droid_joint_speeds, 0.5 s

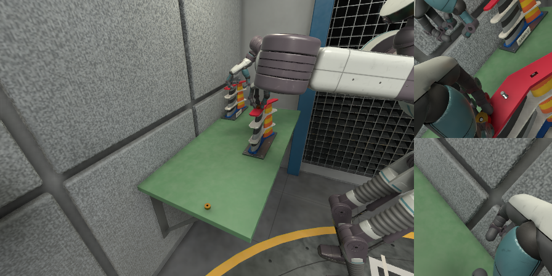R joints 104 65 -65 115 69 -76 38, 713 -297 1124, -1 0 -100, 99 17 -1, 31, tips 24 22 136, 24 94 138, 9 54 93. L joints 128 23 -98 120 64 -65 68, 581 -161 1069, 1 1 -100, -78 62 0, 12, tips 22 -40 152, 34 -71 153, 7 -73 154. Torso joints 456. Base. Camera 546 825 1422, 29 -82 -49, -95 -29 -8

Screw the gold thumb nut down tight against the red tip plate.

[0.00, -0.01, 0.00, 0.00, 0.00, 0.00, 0.00, 0.74, 0.000, 0.000, 0.000, 0.000, 0.000, 0.000, 0.000, 0.000, 0.000, 0.01, 0.00, -0.01, 0.01, -0.03, -0.05, 0.09, 1.00, -0.003, 0.000, 0.000, -0.002, 0.002, 0.001, 0.000, 0.000, 0.000, 0.001, 0.000, 0.000, -0.002]
